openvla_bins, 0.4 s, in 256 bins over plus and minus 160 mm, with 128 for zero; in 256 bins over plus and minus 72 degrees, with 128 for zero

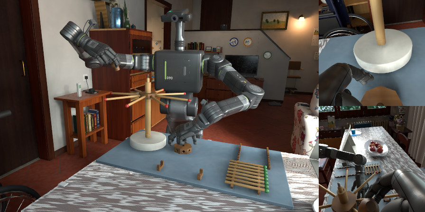R -202 -190 1015, 51 65 56, 67 11 -74, 29, tips 15 25 125, 24 70 125, 6 69 125, -10 43 56, -22 42 51. L 109 167 1047, 0 77 63, 100 1 -1, 95, tips 15 9 124, 23 -101 126, 6 -102 125, -10 -40 66, -21 -39 59. Base. Camera 476, 1 -97 -24

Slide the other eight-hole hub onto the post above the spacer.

128 128 128 128 128 128 40 128 128 128 128 128 128 128 128 128 128 128 128 128 128 128 128 147 138 128 128 129 252 128 128 128 128 128 128 128 128 128 128 128 128 128 128 128 128 128 128
